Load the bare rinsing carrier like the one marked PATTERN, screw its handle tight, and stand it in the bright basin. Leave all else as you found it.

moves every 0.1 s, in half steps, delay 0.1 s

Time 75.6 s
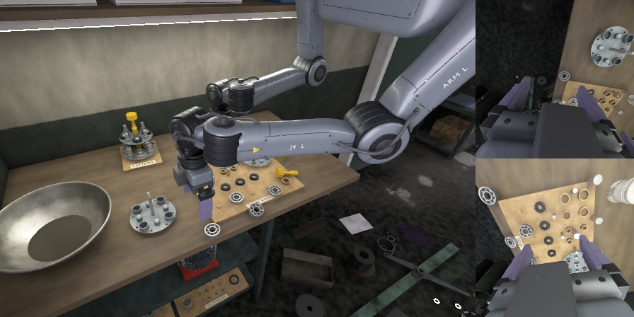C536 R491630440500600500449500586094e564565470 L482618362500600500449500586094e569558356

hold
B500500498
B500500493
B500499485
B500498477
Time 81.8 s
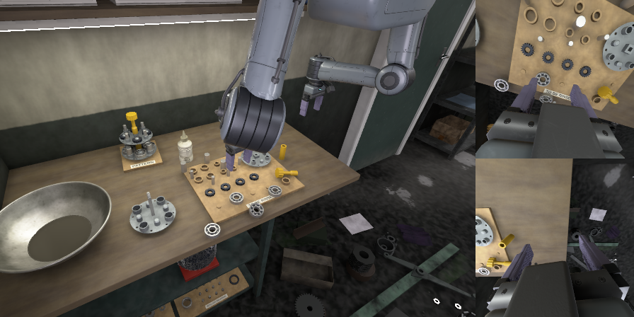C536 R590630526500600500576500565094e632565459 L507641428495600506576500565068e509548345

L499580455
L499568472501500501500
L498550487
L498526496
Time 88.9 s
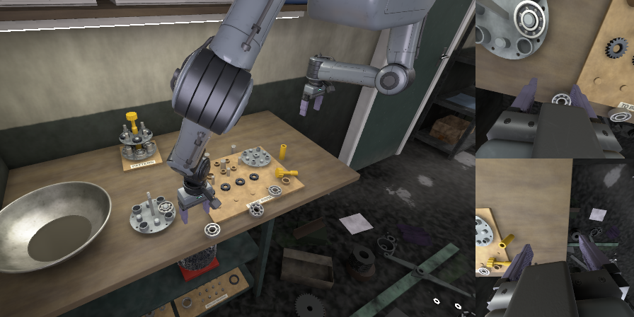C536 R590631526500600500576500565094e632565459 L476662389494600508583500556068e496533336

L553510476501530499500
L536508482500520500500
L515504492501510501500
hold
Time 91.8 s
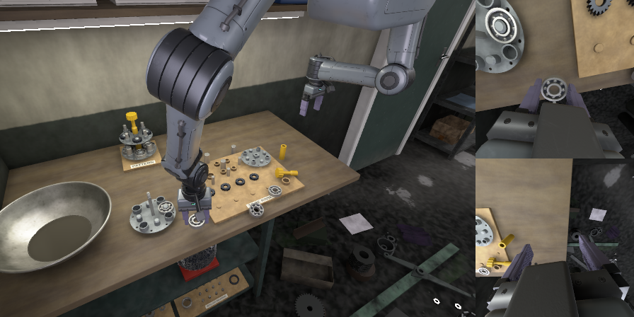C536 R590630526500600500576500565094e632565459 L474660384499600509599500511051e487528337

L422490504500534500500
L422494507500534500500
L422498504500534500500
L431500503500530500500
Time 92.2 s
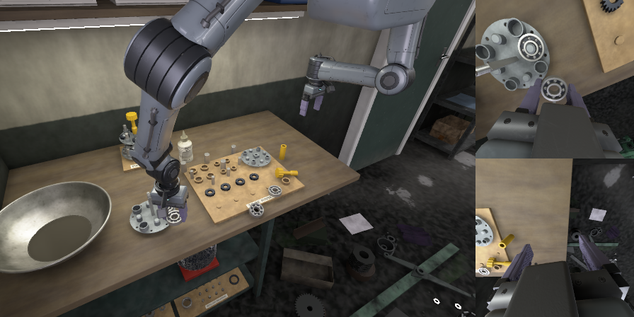C536 R590630526500600500576500565094e632565459 L457658385502600510599500484051e479527342

L445502503500524500500
L465504502499516501500
L484502502499508501500
L497500500
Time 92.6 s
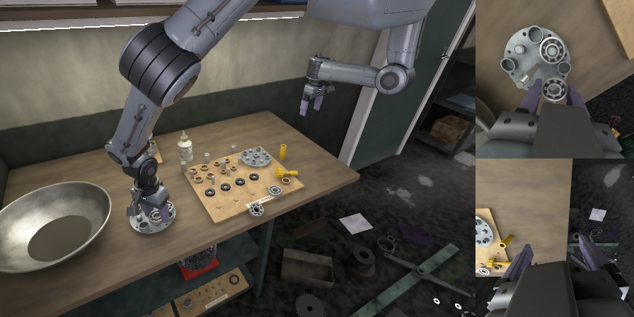C536 R590630526500600500576500565094e632565459 L445659385503600509594500466051e475529349

hold
hold
hold
L497508506
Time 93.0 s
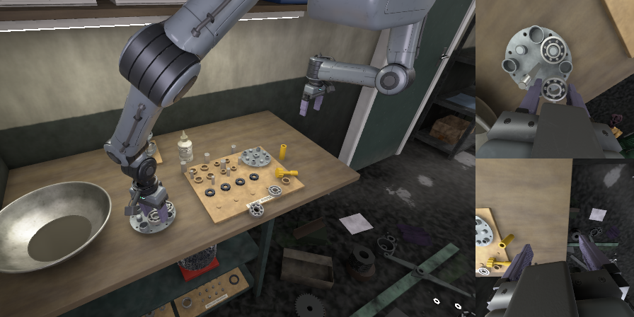C536 R590630526500600500576500565094e632565459 L444659385503600509594500465051e475529349

L495516509
L497520509
L499520501
L500520500
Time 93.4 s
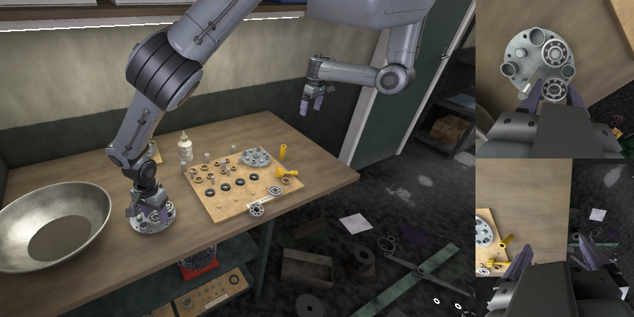C536 R590630526500600500576500565094e632565459 L444663387504600509594500465051e476533352

L500518500
L500516500
L499510499
L500504500
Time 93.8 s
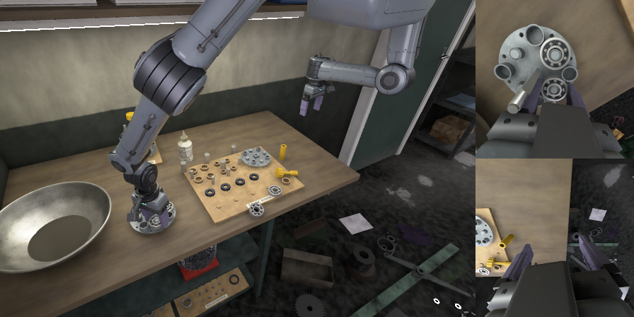C536 R590630526500600500576500565094e632565459 L444667387503600509594500465051e477536355

hold
L500500500
hold
L500500500500500500510
L499500499500500500505
hold
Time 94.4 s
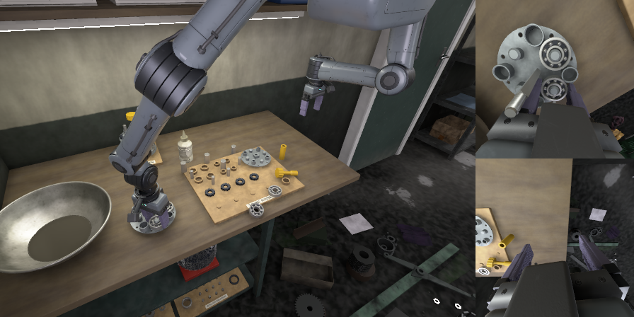C536 R590630526500600500576500565094e632565459 L444667387503600509594500465051e477537355

hold
L500496500
L501478501
L503460500
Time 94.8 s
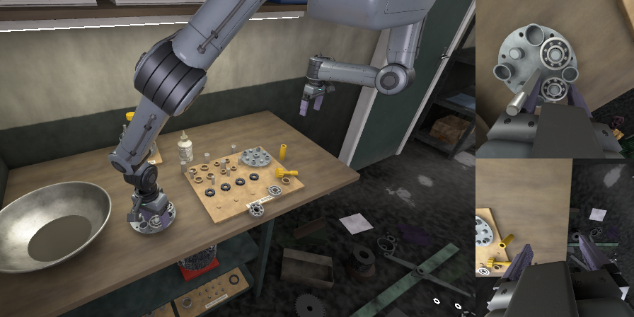C536 R590630526500600500576500565094e632565459 L444666387503600509594500465056e477537355

L508458494501500499500
L521464489504498498512
L549476480507496498500
L577484471510496498500
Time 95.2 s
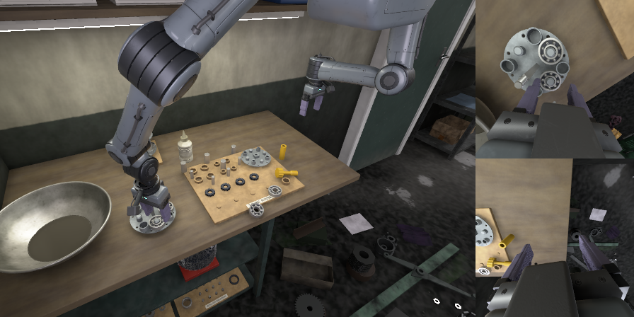C536 R590630526500600500576500565094e632565459 L447658385503599511594500466056e475529348

L597492467511492497500
L601496469511488497500
L604498474510486498500
L606500481510484498500
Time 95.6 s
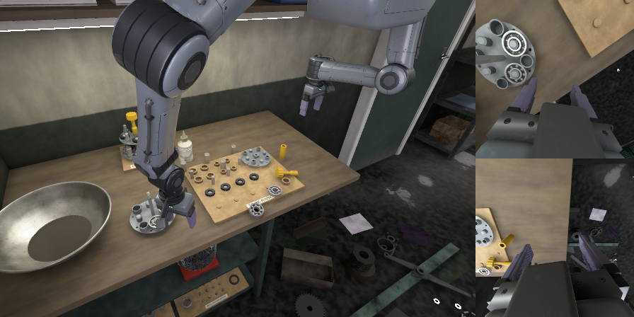C536 R590631526500600500576500565094e632565459 L468656378504598519596501473068e480520337

L607502491511480497500
L608502500510476498500
L605504511507472498500
L603506522504468498500
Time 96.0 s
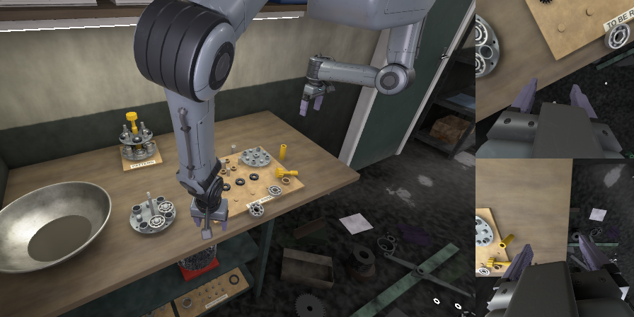C536 R590631526500600500576500565094e632565459 L492656377502597526599501490068e489519330

L593506535503464497500
L583508546500462497500e566536494
L572508552496462499500
L563508559494462497500
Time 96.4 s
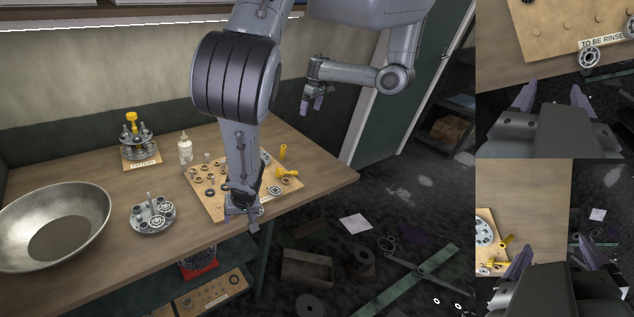C536 R590631526500600500576500565094e632565459 L512658386496596526598499518068e504525327

L553508564491464497500
L544508567490466499500
L536508561493470499500
L527506547493476499500
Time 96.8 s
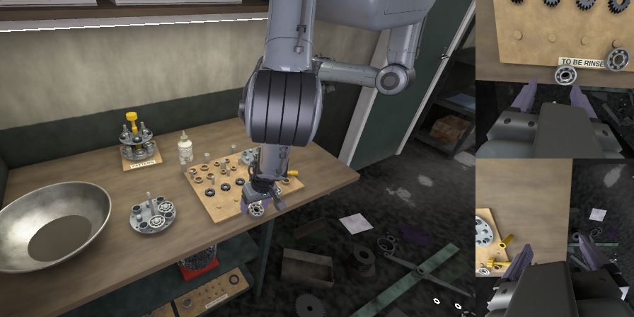C536 R590630526500600500576500565094e632565459 L523659400491598519590500544068e520536330

L512504525496486499500
L503502508
hold
hold
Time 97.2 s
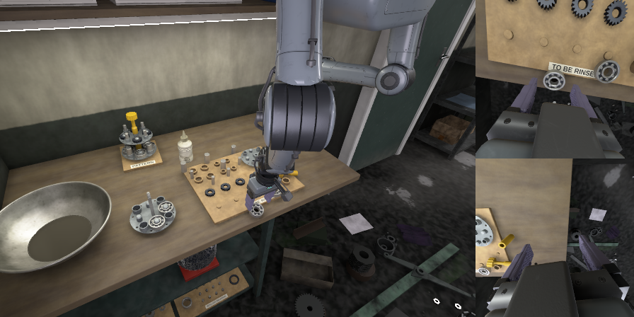C536 R590631526500600500576500565094e632565459 L526660405491598515586500552068e526541334

L499522501
L499542501
L500542503
L500532500
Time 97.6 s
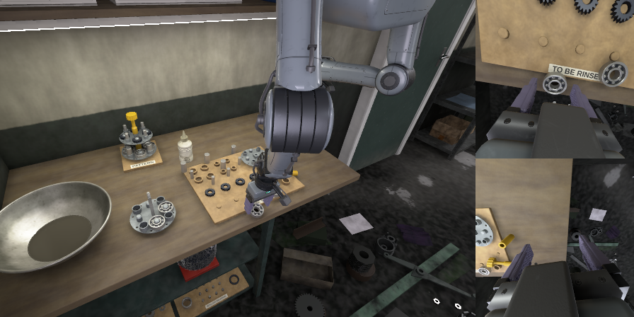C536 R590630526500600500576500565094e632565459 L525666405491598516586500551068e527543337

L499518499
hold
hold
L501500499500500500460
L501500499500500500460
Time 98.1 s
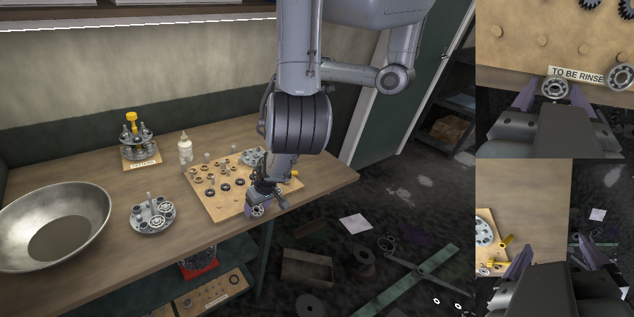C536 R590630526500600500576500565094e632565459 L525669405491598516586500551068e528546339

L500500500500500500460
L500500500500500500460
L500500500500500500490
L500500500500500500490
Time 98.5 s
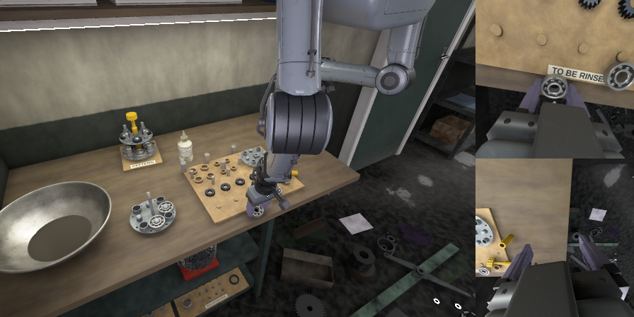C536 R590630526500600500576500565094e632565459 L525669405491598516586500551051e528545339

L500496500501500501490
L499482501
L494466503499498501500
L475456509495494509500
L454454520493492516500
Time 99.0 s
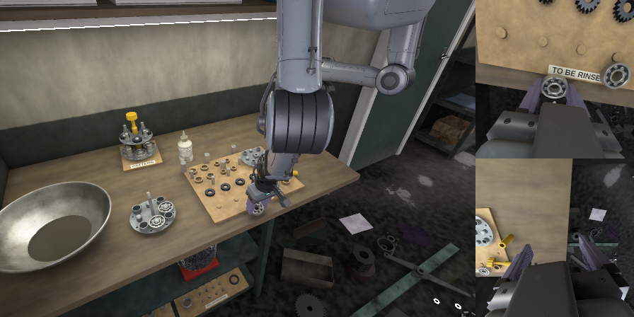C536 R590631526500600500576500565094e632565459 L525666405490598516585501552051e527544337

L432458532492490517500
L413464536491486519500
L406472535491484516500e477522528
L405478531492484514500
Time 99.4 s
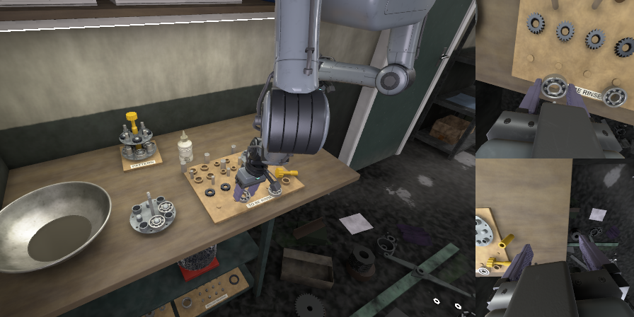C536 R590631526500600500576500565094e632565459 L510656411476597508580515558051e526545339

L399480528492484514500
L402482525492482512500
L400484521492478509500
L399486514492476509500
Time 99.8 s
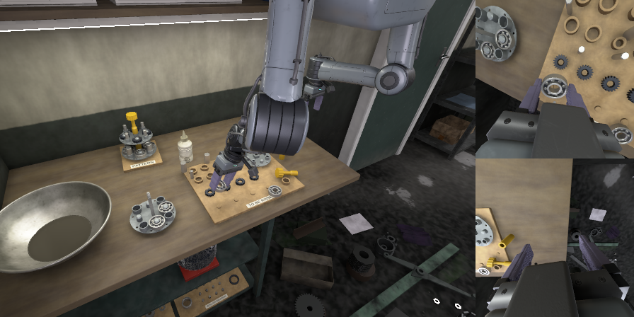C536 R590630526500600500576500565094e632565458 L489652417467594498570526567051e520550346

L398486509493476507500
L397488504494474503500
L398490497496470499500
L401490489497468497500
